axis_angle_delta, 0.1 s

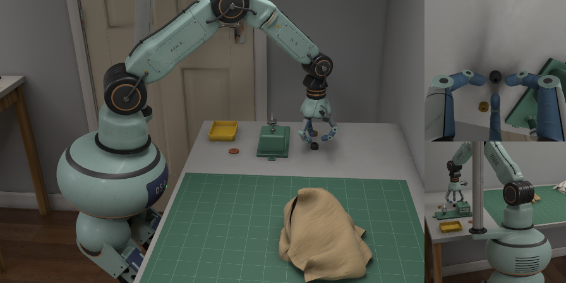R 461 291 812, 1 1 -100, -100 1 -1, 37, tips 0 -27 133, 23 14 133, -23 13 133. Base. Camera 670 -1220 1549, -31 84 -44, 95 32 -5

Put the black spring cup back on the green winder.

position: 0.0 0.0 -0.4; thumb: 0.0 0.0 0.0; index: 0.0 0.0 0.0; middle: 0.0 0.0 0.0
